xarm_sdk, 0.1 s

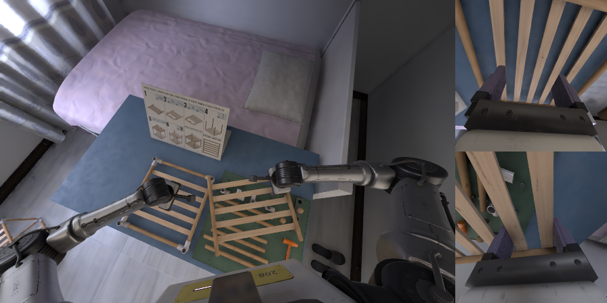R 287 -219 131, 0 0 -100, 100 -2 0, 70. L 312 210 98, 0 0 -100, -87 49 0, 84. Base. Camera 215 -10 784, 36 -6 -93, -17 -98 0
right.set_servo_cartesian([286.6, -218.7, 131.2, 180.0, 0.3, 88.9])
right.set_gripper_position(636)
left.set_servo_cartesian([311.7, 209.7, 98.0, 179.9, -0.2, -119.3])
left.set_gripper_position(763)
base.move(0.0, 0.0, 0.0)

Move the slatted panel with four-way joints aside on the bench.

right.set_servo_cartesian([286.4, -218.8, 131.7, 180.2, -0.1, 88.9])
right.set_gripper_position(548)
left.set_servo_cartesian([314.7, 215.2, 88.0, 179.9, -0.2, -119.3])
base.move(0.1, 0.0, 0.0)
